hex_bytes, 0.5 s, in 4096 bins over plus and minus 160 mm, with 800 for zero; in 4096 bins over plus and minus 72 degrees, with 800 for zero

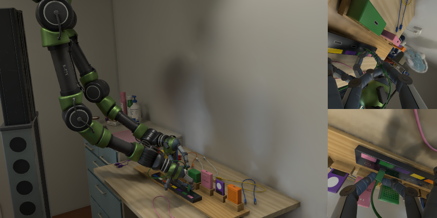R 66 690 1433, 48 81 33, -81 26 53, 58, tips 0 -22 148, 12 103 128, -12 4 141. L 63 603 1472, 49 61 -63, 65 -73 -20, 46, tips 0 9 152, 12 -103 129, -12 -6 145. Base. Camera 748, -1 23 97, 100 5 0

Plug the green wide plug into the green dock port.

800800800800800800AA18008957A9800800800800800800800800800800800800BF8800800800800800800800800800800803801
